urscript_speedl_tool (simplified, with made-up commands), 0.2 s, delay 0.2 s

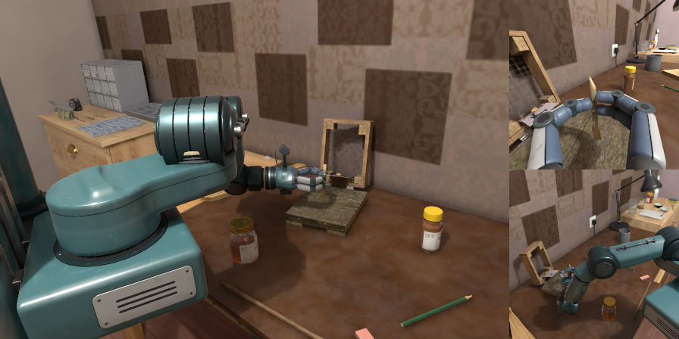R 147 395 834, 99 1 -10, -10 1 -99, 3, tips 0 -9 108, 10 8 109, -10 8 108. Camera 515, -3 40 92, 100 8 0

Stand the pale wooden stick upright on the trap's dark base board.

speedl(in_tool([-0.009, 0.002, -0.003, 0.00, 0.00, 0.00]), a=5)
rq_move(255)
set_thumb([0.000, 0.000, 0.000])
set_index([0.000, 0.000, 0.000])
set_middle([0.000, 0.000, 0.000])
